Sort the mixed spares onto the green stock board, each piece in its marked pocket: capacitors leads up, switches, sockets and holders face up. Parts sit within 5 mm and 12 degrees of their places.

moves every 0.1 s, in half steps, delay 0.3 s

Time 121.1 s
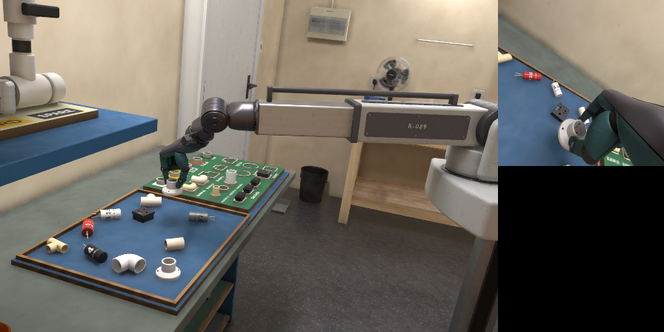C518 R457600523501600501412500548007t516526621i516565622m507532572r492528566l483531557e507548514

R546500607500456500500
R546500609500456500500
R547502611500456500500
R549502613500454498500
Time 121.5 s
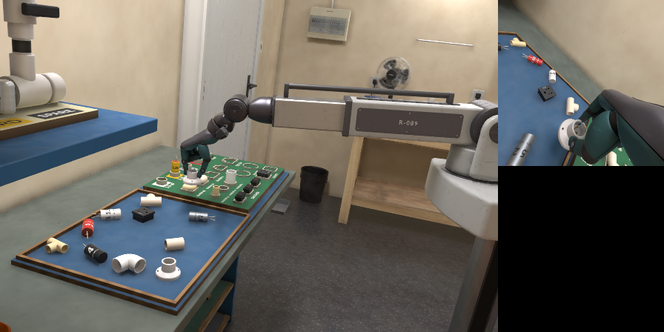C518 R467600546500600501402500518007t515526622i515565623m507532570r492528564l483531557e520548541

R549500615500454498500
R549500615500454500500
R550500616500452500500
R549500615500452498500
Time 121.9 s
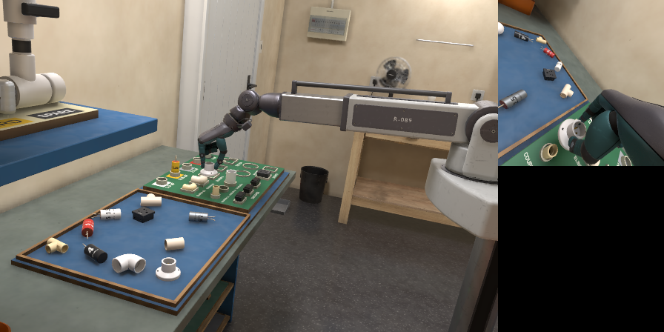C518 R477600569500600501401500486007t515526622i515565623m507532570r492528564l483531557e527548568

R549502615500452498500
R549504615502452498500
R549510613502454498500
R547520611501454496500
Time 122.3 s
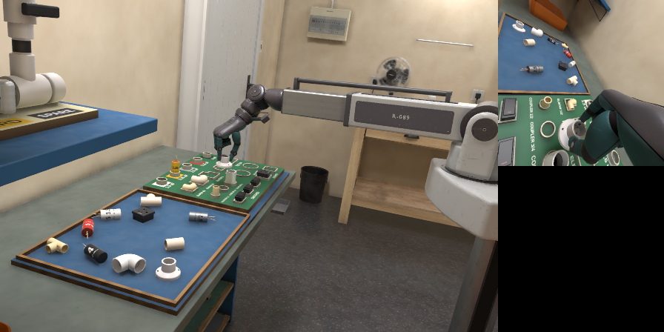C518 R488600593499600501411500453007t515526622i515565623m507532570r492528564l483531557e532548596

R542538600499460496500
R532556579500468498500
R520560551502478498500
R509552525502488498500
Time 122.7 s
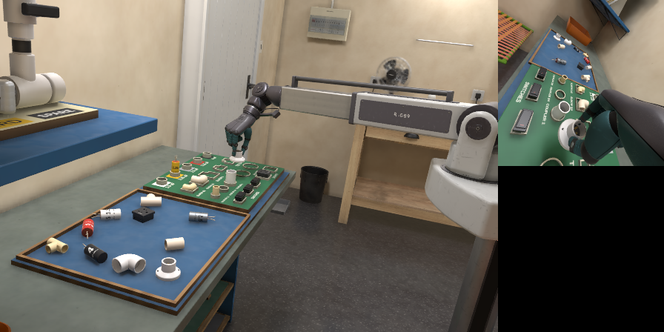C518 R497601614499600501429499430007t515526622i515565623m507532570r492528564l483531557e534550623

R504536507
hold
hold
hold
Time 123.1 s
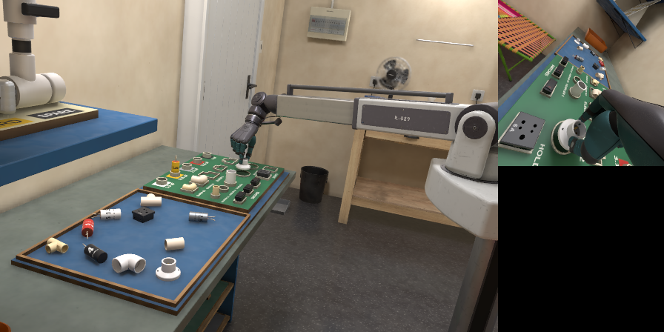C518 R503613629499600500446500416007t515526622i515565623m507532570r492528564l483531557e533560637

R498500498
hold
R497502496
hold
R497500496
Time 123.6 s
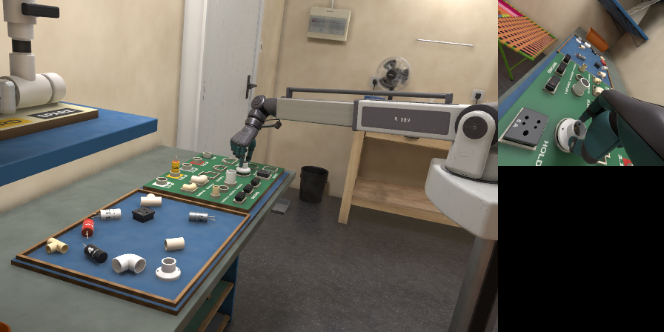C518 R504615629500600500446500416007t515526622i515565623m507532570r492528564l483531557e533562637

hold
hold
hold
R498502500
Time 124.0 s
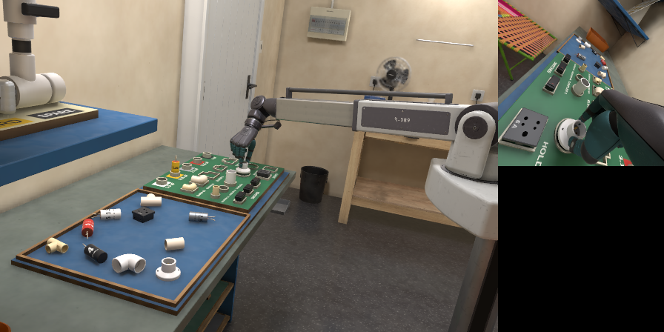C518 R503616629500600500446500416007t515526622i515565623m507532570r492528564l483531557e533562637

R496506499498500500500
R496510499
R498512498
R500512500
R500510500
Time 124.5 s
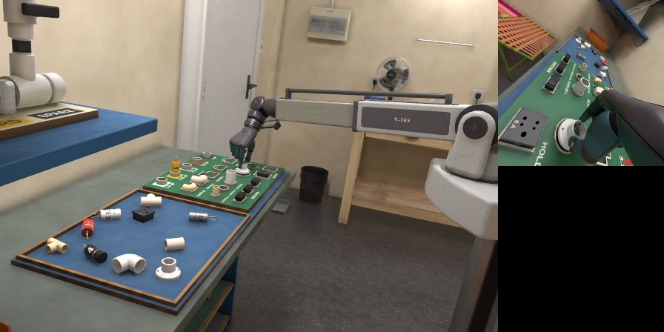C518 R503617628500600499446499416007t515526622i515565623m507532570r492528564l483531557e533563637

hold
R498502498
hold
hold
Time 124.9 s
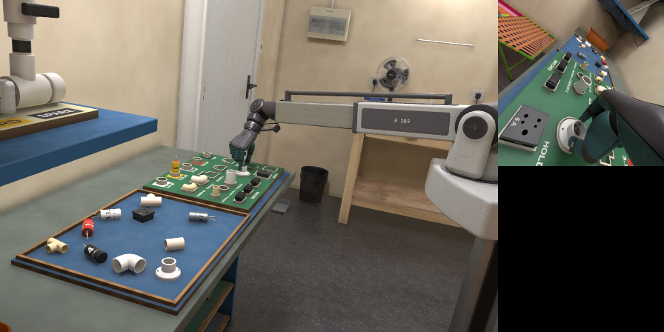C518 R503619628500600499446499416007t515526622i515565623m507532570r492528564l483531557e533565637

R500500500500498500500t501511497i501491498
Rt500504499i500497499r500500499
Rt500499500i500501500r500500501l499500500
Rr499500500l499500500
Rt500499500i500501500r500500499l501500500
Ri500501500r500500499l501500500
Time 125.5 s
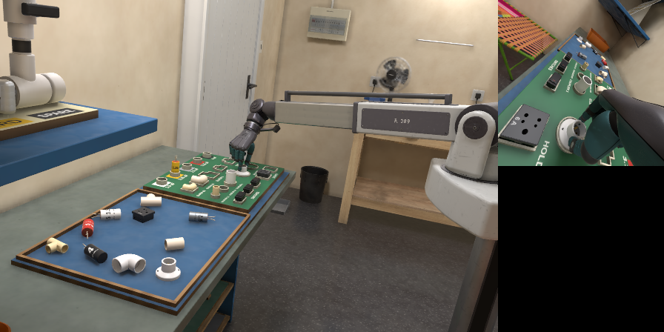C518 R503619628500600499446499416008t515525622i515565623m507532570r492528565l483531557e533565637

Rt500498500i499503500
R498498498t500494500i499508500m500500503r500500503l500500503
R498486498t500492500i500511500m500499507r500501506l500499506
R499470494t500492500i500510500m499502510l500501509
R496448478503498504500t500496500m500502506r499503506l500501505
R489436457504494509500t500499500m500501504r499502505l500501503
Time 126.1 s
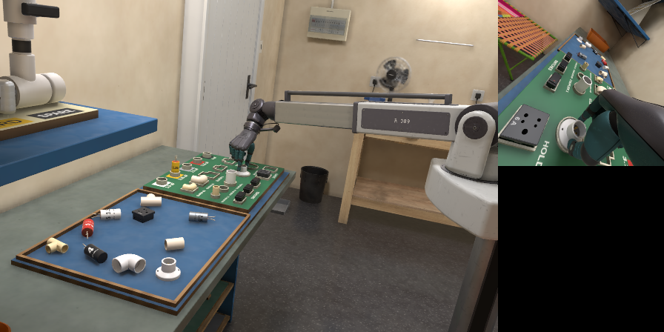C518 R503619628500600499446499416016t515520622i515571623m507532572r492528566l482531558e532565637

R481444424507488515500m500501503r500502504l500501502
R476460399512484520500r500501503l500501502
R472478381513480522500m500501503r500500503l500501506
R471488377511480524500m500501503
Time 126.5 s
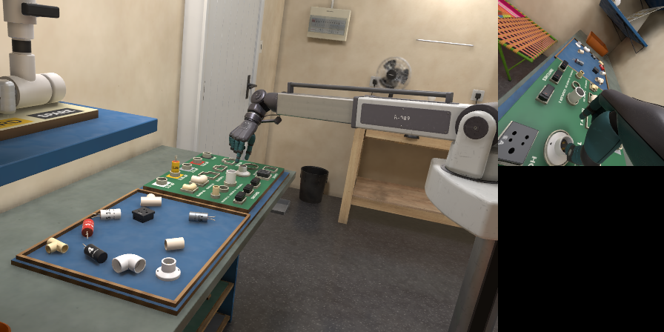C518 R501608622495600502449499414026t515515622i515579623m507533580r491531574l482531564e533557632

R472496379511480524500m500501503
R472500379509480527500m499501503
R472502379507478527500m499501502
R472502379507478527500m500501502
